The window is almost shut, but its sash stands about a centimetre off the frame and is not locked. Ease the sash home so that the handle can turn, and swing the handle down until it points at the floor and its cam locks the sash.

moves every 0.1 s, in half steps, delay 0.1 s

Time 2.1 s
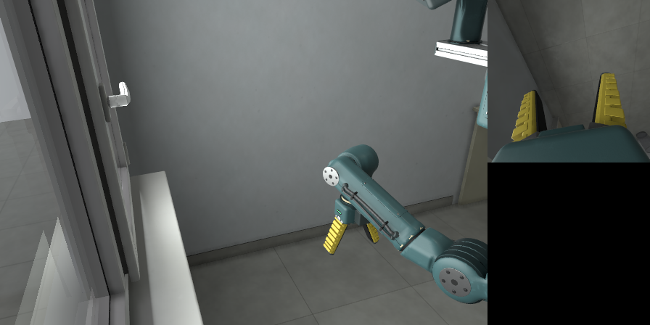C526 R555657447500600500595500531092e587622383

hold
B505500500
B518500500
B533499500
B540499500
B535500500
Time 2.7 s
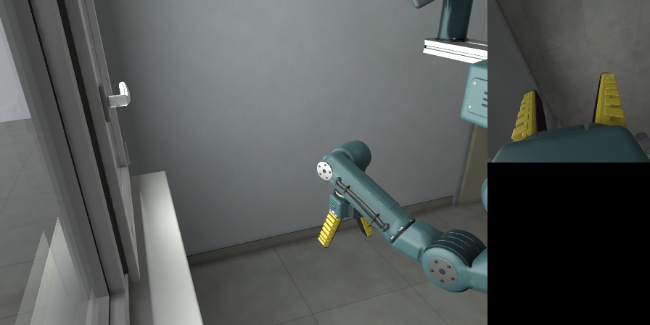C526 R552657456500600500595500531092e585622390

B521500500
hold
hold
hold
hold
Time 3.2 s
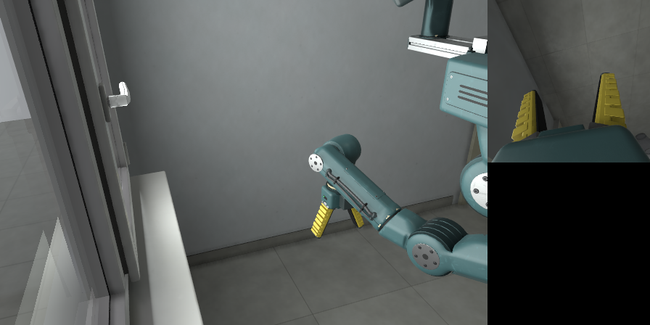C526 R550657463500600500595500531092e582622400

hold
hold
R487492500501500506460
R472482501503500512460
R450466503506502519460
R432452501507502528460
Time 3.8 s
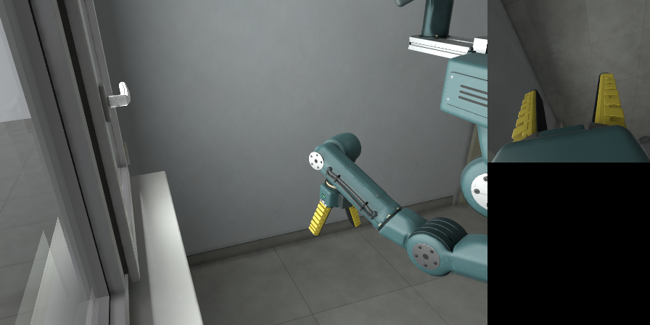C526 R546655464494600502595505530080e582622400

R420442500507502535500
R417438498505502536500
R416434495503502537500
R418430494503502537500
R419428492501500536500
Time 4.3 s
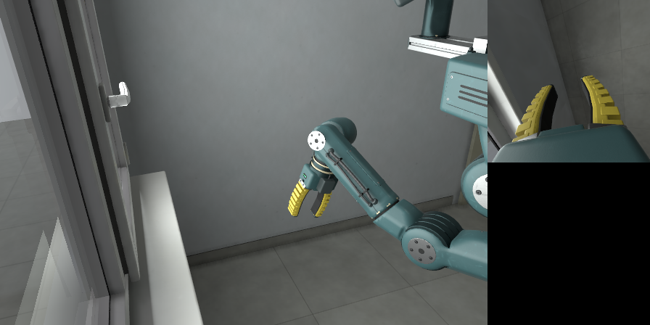C526 R526640463466594506590531529047e579619401

R420428490498500536500
R424426488497500538500
R426426485495498536500
R428424484494498535500
R430422483494498535500
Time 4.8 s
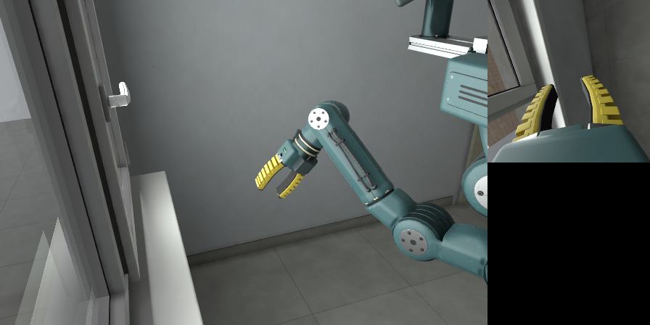C526 R504619460437577505575560528047e575615404

R433420480492496534500
R434418478491496533500
R437416478488496533500
R439418475488494533500
R442416474488494533500
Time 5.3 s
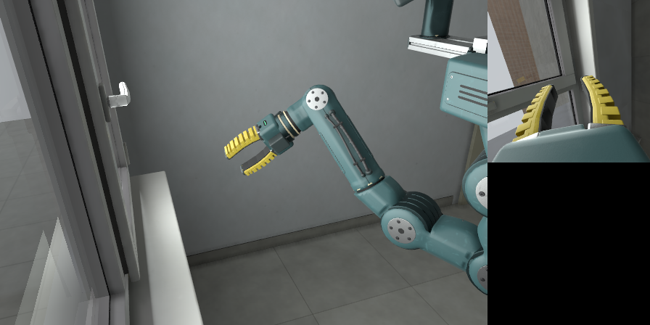C526 R483594453414551496549584523047e569610408

R444414471486492532500
R447414471485492531500
R450412470485490531500
R452410467483488530500
R455412467481488528500
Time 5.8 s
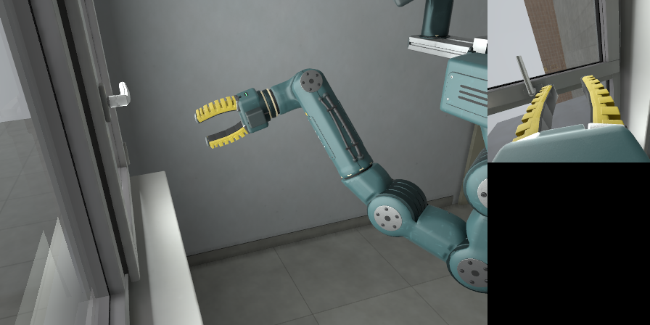C526 R470573446405526484524596514047e564605410

R463420470484488525500
R469432475486490522500
R480452483488492516500
R490472490493496510500
R495488496
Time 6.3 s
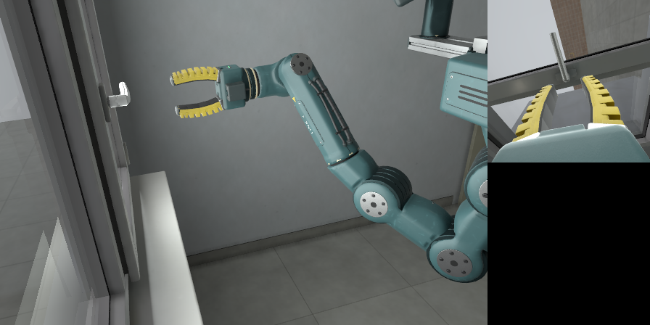C526 R460552438404501472501600500047e557599413

hold
R500500500
hold
hold
R485500514500498500486
R467500531
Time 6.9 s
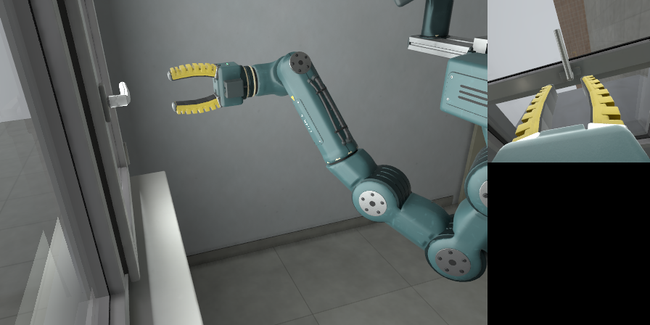C526 R459551438404500471500600500047e556598414

R447500545
R433500553
R423500550
R422500542
R429500525
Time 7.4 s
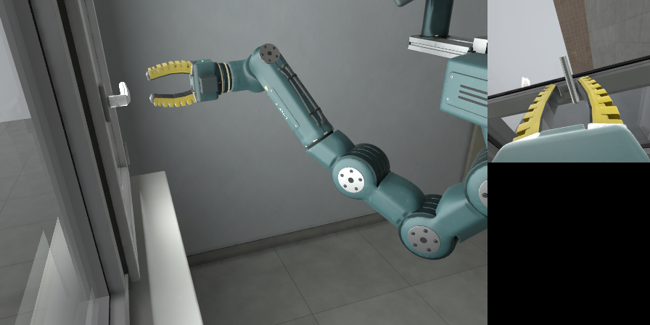C526 R442551450405500470500600500034e545586422

R443500510
R460502500
R475502497
R490502497500502500500
R496500499
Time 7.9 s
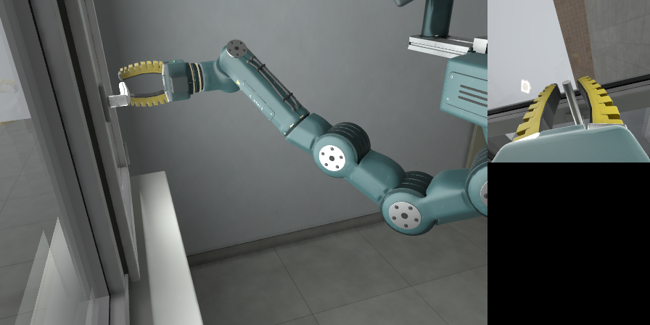C526 R430551452404500470500600500034e539580423

hold
R500500500500500500466
hold
hold
hold
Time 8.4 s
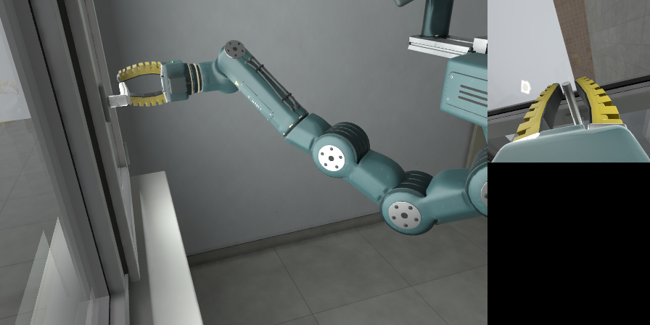C526 R430551452404500471500600500016e539580423

hold
hold
R498502499500500500500
hold
hold
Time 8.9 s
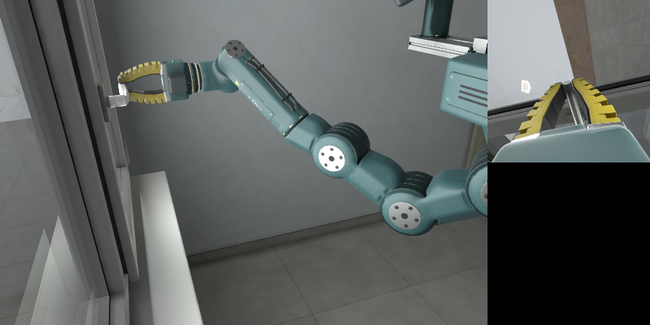C526 R430551452404500471500600500013e539580423

R494502498
R488500496
R485500496
R487500498
hold
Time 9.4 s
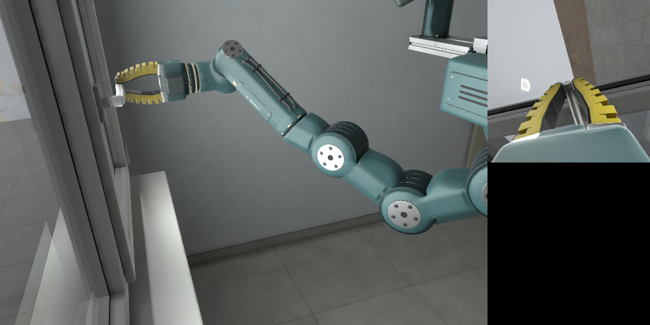C526 R428551451404500471500600500013e538579423

hold
hold
R491508498484500495500
R490516497469500492500
R490524497461500489500
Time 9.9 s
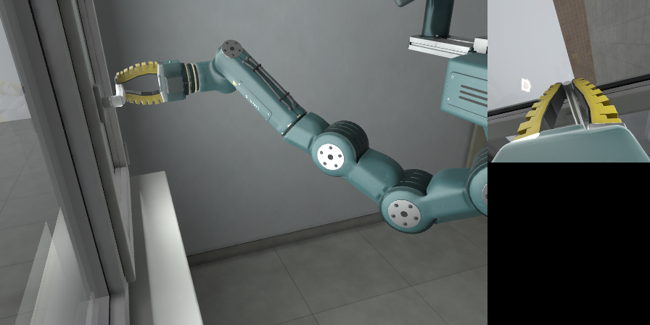C526 R428551451404500471501600497014e538579423

R491532496458500486500
R492544494458498483500
R490558493456498482500
R491566488454498481500
R492566484456498479500
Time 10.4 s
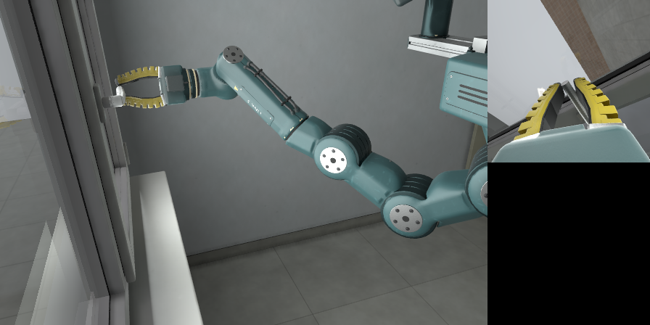C526 R429553451404497472508593465019e540581421

R496564479457496481500
R496564475457496481500
R497562470457496481500
R498558466456496482500
R500556463458496483500
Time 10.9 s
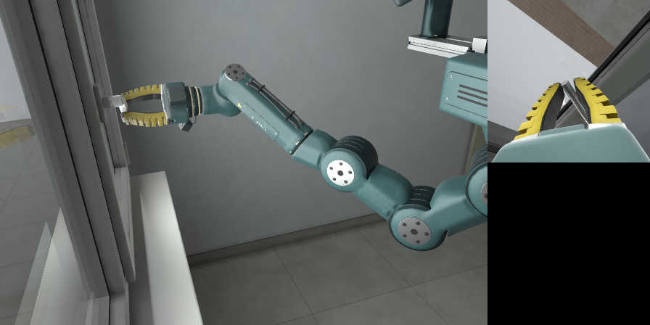C526 R429563448404498473517574434019e543586418

R503552460458494483500
R502548457458494483500
R505544454458494483500
R506540452458492483500
R508536449458492483500
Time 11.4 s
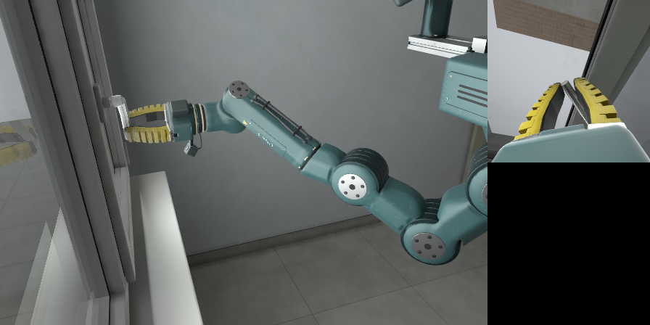C526 R431571442403498474522544413018e547591413

R508532446458494486500
R508528446458494486500
R509522444458494486500
R509518444458494486500
R510514443458492486500
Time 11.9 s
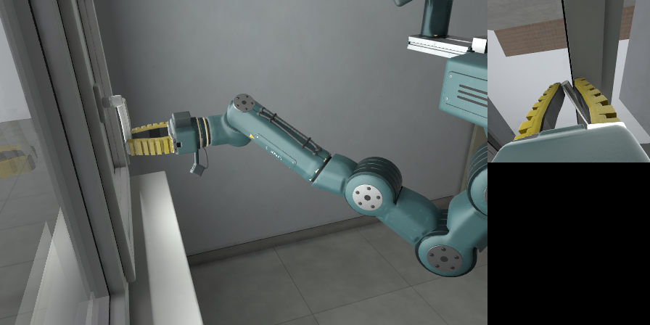C526 R434576434403500474526509404017e552593407

R509510444458492489500
R508506446463494490500
R506502452467494491500
R503500462479494494500
hold
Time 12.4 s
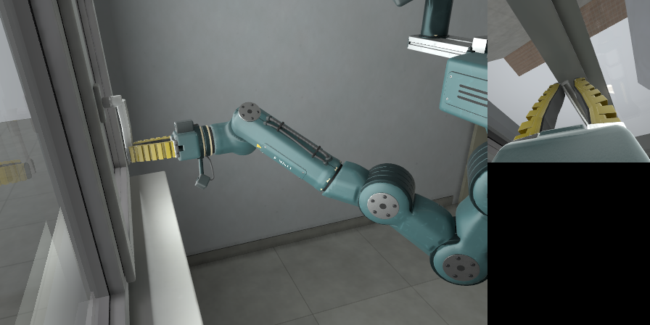C526 R436577426404500474526477406017e556594402

hold
R500502487493494500540
R501502498493494500540
R510502503494496498540
R524500508497498498540
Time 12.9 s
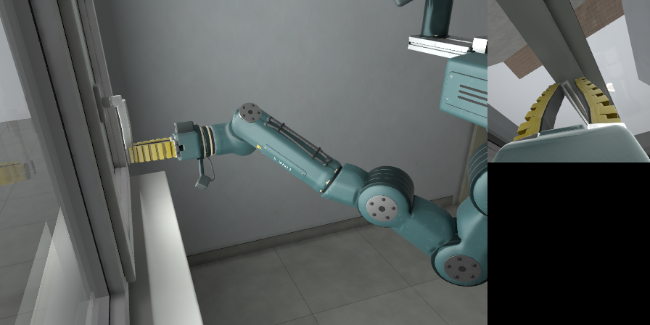C526 R436578425404500472527474407024e556595403

R546498515497500500540
R567500520499500502540
R584502525500500500532
R589498528
R573500522
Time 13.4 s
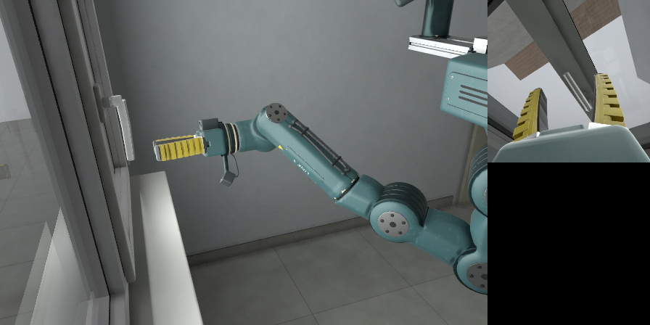C526 R454578430404500472527472408092e566608403

R549498514
R522498507
hold
R500500500
hold
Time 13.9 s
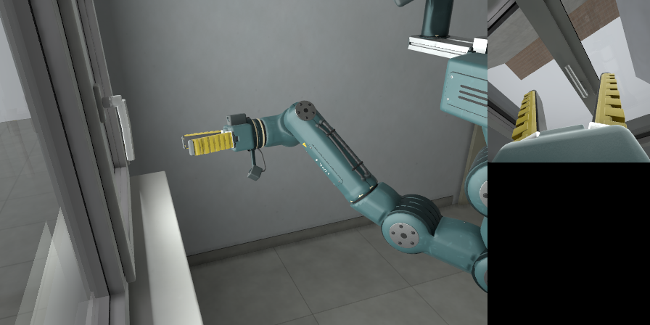C526 R463578433404500472527472408092e569611403

hold
hold
hold
hold
hold
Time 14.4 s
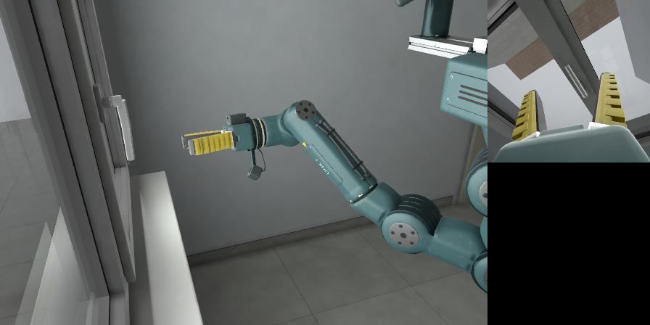C526 R463578433404500471528472408092e569611403

hold
hold
hold
hold
hold
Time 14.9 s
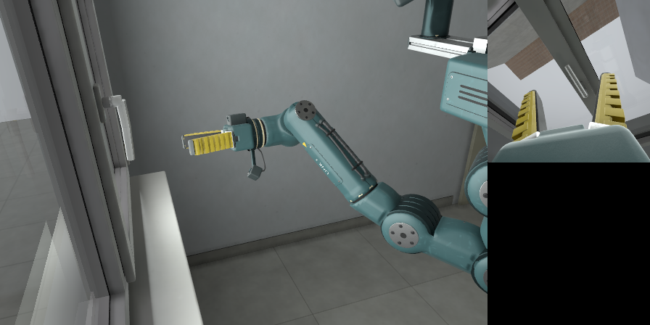C526 R463578433404500471528472408092e569611403

done
